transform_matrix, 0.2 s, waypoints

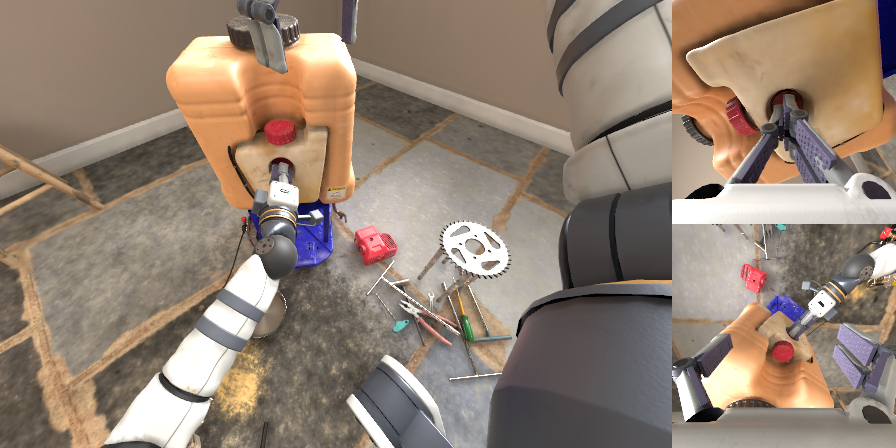R 502 -285 641, 0 0 -100, 0 100 0, 120. L 595 -250 413, 77 -63 -9, 20 38 -90, 0. Camera 234 -52 746, 42 -42 -81, -71 -70 0
right matrix: -1.000 0.000 0.001 0.502 0.000 1.000 0.000 -0.285 -0.001 0.000 -1.000 0.641; gripper: 0.120
left matrix: -0.605 0.202 0.770 0.595 -0.677 0.378 -0.631 -0.250 -0.419 -0.903 -0.092 0.413; gripper: 0.000

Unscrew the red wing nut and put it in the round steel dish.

left matrix: -0.550 0.322 0.771 0.592 -0.589 0.504 -0.631 -0.248 -0.592 -0.801 -0.087 0.412
